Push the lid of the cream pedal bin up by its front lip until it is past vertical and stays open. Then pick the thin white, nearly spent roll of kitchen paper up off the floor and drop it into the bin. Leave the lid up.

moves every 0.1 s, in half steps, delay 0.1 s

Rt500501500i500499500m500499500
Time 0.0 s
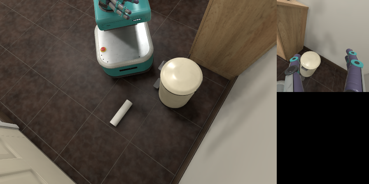C569 R487604371588533466480461410106t500437622i510562623m490562623e452539434

R503510493502496503500t500509500i500491500m500491500
R505524482506490506500t500512500i500488500m500488500
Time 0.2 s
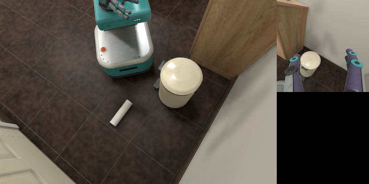C569 R487605371588534467481462410106t500439623i510560624m490560624e452539433

R511548473512488507500t500511499i500489499m500489499
R518574469516486509500t500508499i500490499m500490499
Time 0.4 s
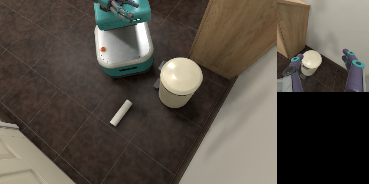C569 R488612367589538475488467407086t500449622i510550623m490550623e450540425

R524590474516490509500t500507500i500489500m500489500
R526596485517496508500t500506500i500488500m500488500
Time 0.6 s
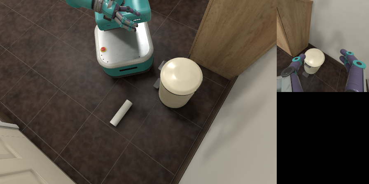C569 R491622365589542481492472404076t500453622i510543623m490543623e448543414

R525598498516500506500t500506500i500488500m500488500
R524598503516502506500t500507500i500488500m500488500
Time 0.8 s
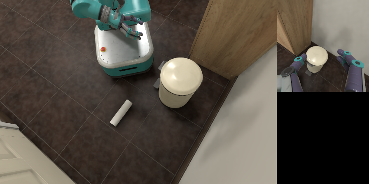C569 R493630365588544483493476403068t500455622i510538623m490538623e448547404

R526596509516504506500t500508500i500489500m500489500
R528596513516504506500t500508500i500495500m500495500
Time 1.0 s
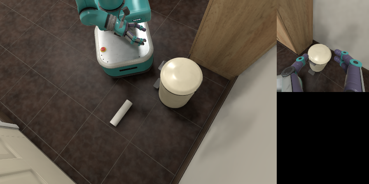C569 R496641366587546485492482402057t500460622i510531623m490531623e449552395

R529596514516504506500t500509500i500495500m500495500
R530594519513504505500t500509500
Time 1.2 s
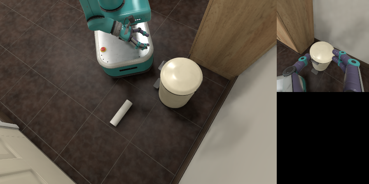C569 R500654368586549487491490401048t500466622i510528623m490528623e451559387

R530594523513506505500t500501500i500498500m500498500
R531594525513506505500t500507499i500493499m500493499
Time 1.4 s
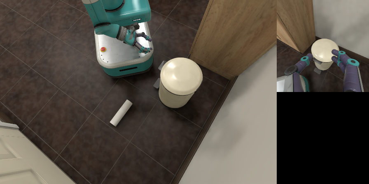C569 R503662370585551488490493401044t500469622i510527623m490527623e454567379

R531592528513506505500t500504500i500499500m500499500
R527590530513508505500t500507499i500496499m500496499
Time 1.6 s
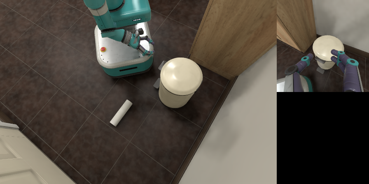C569 R506672373584553489488498401038t500471622i510524623m490524623e459576373

R524592532513510508500t500501500i500503500m500503500
R521592531510510508500
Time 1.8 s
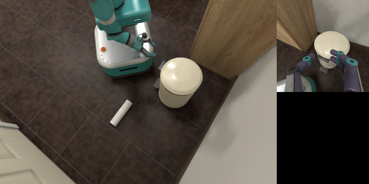C569 R509682376582555489485503401036t500474622i510524623m490524623e464586369

R520594530509512506500
R517596529507514507500
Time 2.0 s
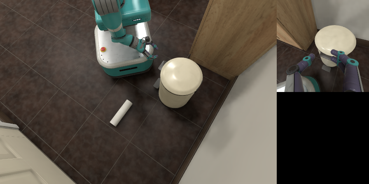C569 R511693379581557487480506402039t500473622i510526623m490526623e470597367

R515588526504514507500
R512576518500514507500
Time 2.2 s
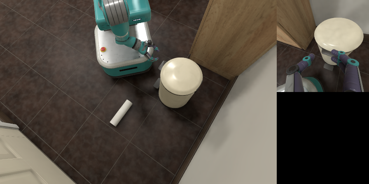C569 R513705383578560483474507404040t500473622i510527623m490527623e476608367

R507560510497514507500
R503546505496514505500
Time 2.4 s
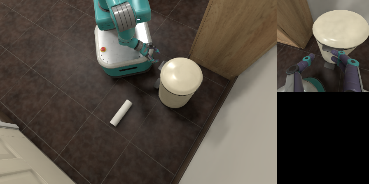C569 R514709383576561480470506405040t500473622i510527623m490527623e480615369

R501528502497510502500
hold
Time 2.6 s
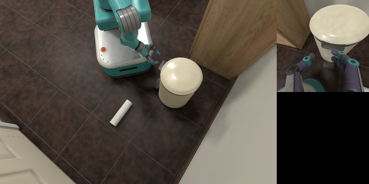C569 R514713384575562476467504406040t500473622i510527623m490527623e483619370

hold
hold
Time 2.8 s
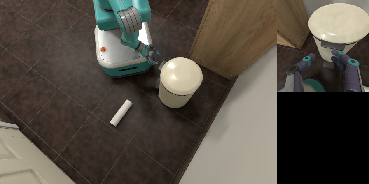C569 R514713384575562476466504406040t500473622i510527623m490527623e483619370

R501534502500498500500
R502566503
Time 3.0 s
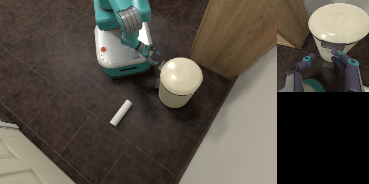C569 R514716384575562476467504406040t500473622i510527623m490527623e483622370

R508564497
R517544489
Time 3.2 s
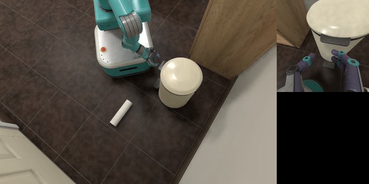C569 R515723383575561477467504406040t500473622i510527623m490527623e483628372

R522520483
R522500483
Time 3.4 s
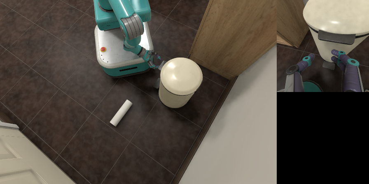C569 R518726381575562477467504406040t500473622i510527623m490527623e485630373

R515480490
R506464498
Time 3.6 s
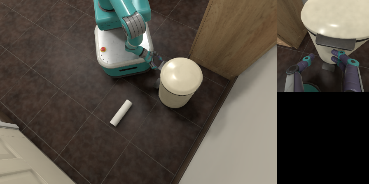C569 R519723380575562477467504406040t500473622i510527623m490527623e487627373

R503448498
R507436496500502500500
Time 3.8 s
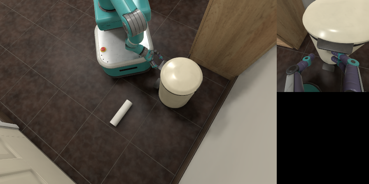C569 R519717380575562476467504406040t500473622i510527623m490527623e488622373

R510422493498504501500
R515412490497504499500
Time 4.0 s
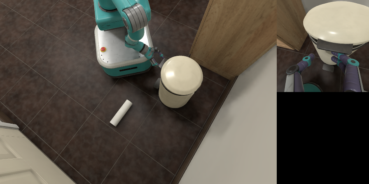C569 R520711380574562475465504406040t500473622i510527623m490527623e489614373

R522406485499504498500
R529404483499504498500
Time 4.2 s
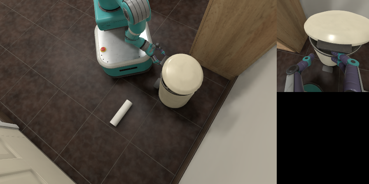C569 R523698378574562473463504407040t500473622i510527623m490527623e491603375

R538406477498504497500
R543410471498504497500i500500501
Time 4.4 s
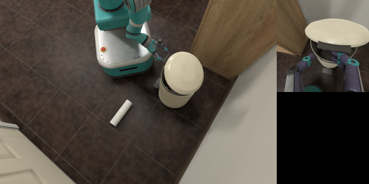C569 R527688375574561472462503408040t500473622i510527623m490527623e493592379

R547414466498504497500
R552418462496504498500
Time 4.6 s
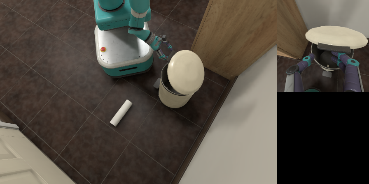C569 R532679371574560470461503408040t500473622i510527624m490527623e493581383

R557426459495504496500i500499500
R563434457497504495500i500499500
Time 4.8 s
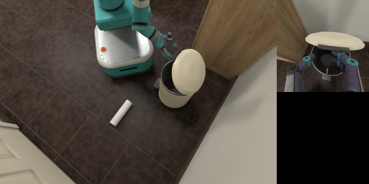C569 R537673368574559468460502409040t500473622i510527624m490527623e493574389

R566442455497504495500
R568448451497504495500
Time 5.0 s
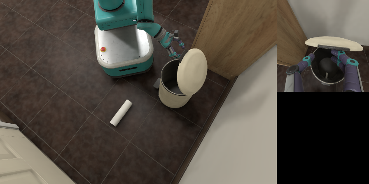C569 R544666363575557467458502409039t500473622i510527623m490527623e493569392

R572456449496504493500
R572464449496504493500
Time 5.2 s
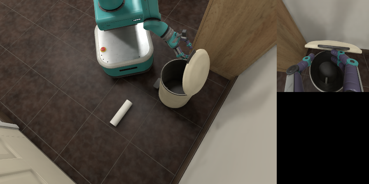C569 R554661356576555464457501410039t500473622i510526623m490527623e494568394

R568474451497504495500
R563480455497504495500
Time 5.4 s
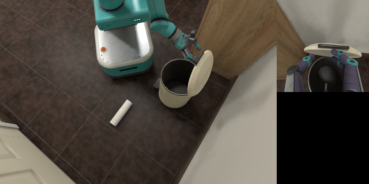C569 R561658351576553463455501411039t500473622i510526623m490527623e496569395

R555486460496504493500
R549492465497504495500
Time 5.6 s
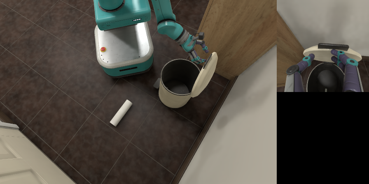C569 R567657347577551461454501411039t500473622i510526623m490527623e497572394

R541496472497502495500
R533498478496502498500
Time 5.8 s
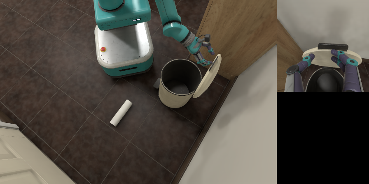C569 R571656344577550460454501411039t500473622i510526624m490527623e499575394

R524500482496502498500
R517502486
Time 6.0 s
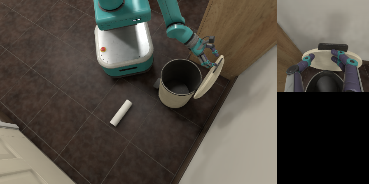C569 R573656342577549459453500412039t500473622i510526624m490527623e501576393

R510500493
hold
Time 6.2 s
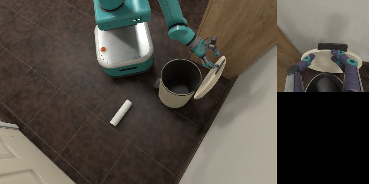C569 R575656341577548459453500412039t500473622i510526624m490527623e501577393

hold
hold
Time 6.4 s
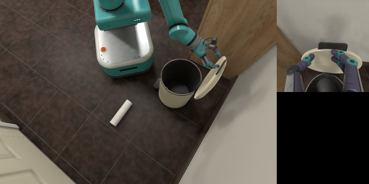C569 R575656341577548459453500412039t500473622i510526624m490527623e501577393

hold
R494498502506502501500t500495500i500506499m500505500
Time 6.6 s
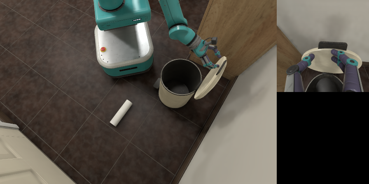C569 R574656341577549459453500412039t500473622i510526624m490527623e501577393

R486498505511504505500t500486500i500514499m500513500
R473500506519508511500t500480500i500521499m500520500
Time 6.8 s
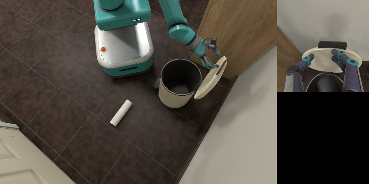C569 R573656342576551459452502413049t500468622i510531623m490531623e500576393

R463502506526512516500i500517500
R454506500527518518500t500490500m500510500
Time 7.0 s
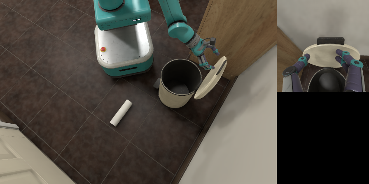C569 R568657342569561462446509416077t500454622i510545623m490545623e498573394

R451512492522522519500
R449516486520524518500
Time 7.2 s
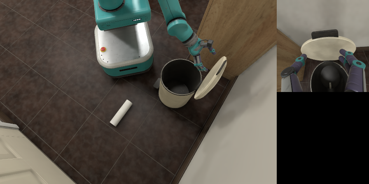C569 R564658342564567461440511420081t500452622i510547623m490547623e497571395

R447522483518526519500
R446526481515528522500
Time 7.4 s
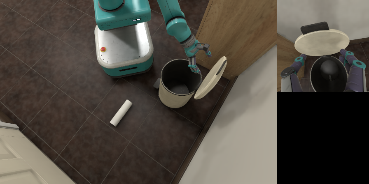C569 R558660340555573461432512427081t500451622i510548623m490547623e496570394

R445530479513530520500
R451530480510526518500
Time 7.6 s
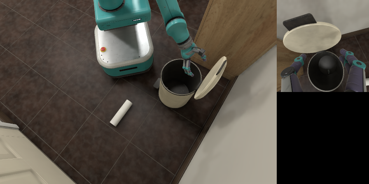C569 R552664338545579459424510436082t500451622i510548623m490547623e495570394

R457528483506524515500
R457530486503524512500
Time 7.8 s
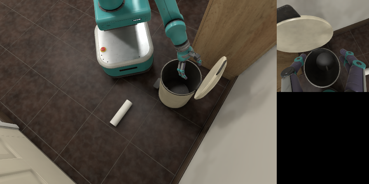C569 R547667336537583457418507443082t500451622i510548623m490547623e495571393

R447536483502526513500e503516491
R439540481500530514500
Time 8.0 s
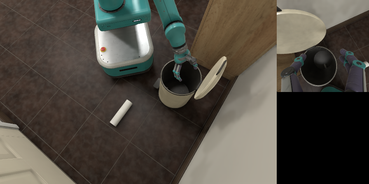C569 R541671334529585455413503451082t500451622i510548623m490547623e495574392

R435544479498534516500
R433552483498536516500
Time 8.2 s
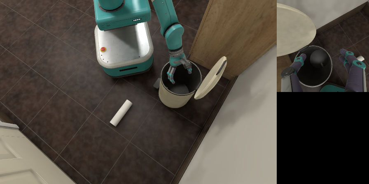C569 R532677331516586451407497465082t500451622i510548623m490547623e496576390

R431550487495536513500
R426552487493536512500
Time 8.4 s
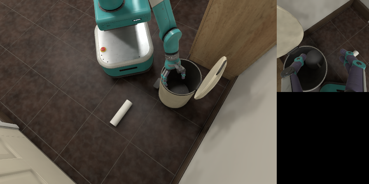C569 R526681330508586449404493474082t500451622i510548623m490547623e497579388

R424554488492534510500
R421558491492534510500
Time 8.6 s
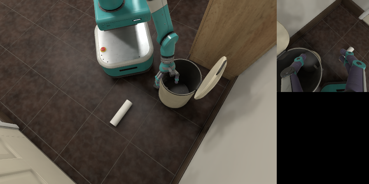C569 R518687328498584446402489487082t500451622i510548623m490547623e497583386

R421560493490534509500
R417560496487534506500
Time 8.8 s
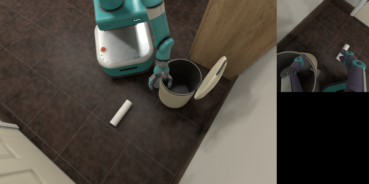C569 R509693327488582444401485499082t500451622i510548623m490547623e497588383

R414560498488534503500
R411560500488532503500
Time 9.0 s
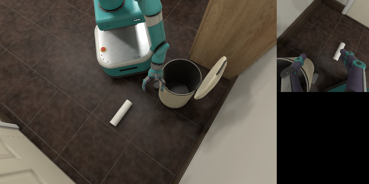C569 R499700327480579442402485512082t500451622i510548623m490547623e496594380

R412560502487530502500
R411558504486530500500
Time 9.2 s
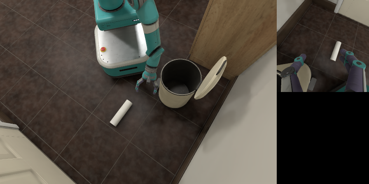C569 R489706327473576441404485524082t500451622i510548623m490547623e494600377

R411558507484530498500
R410558510484528498500
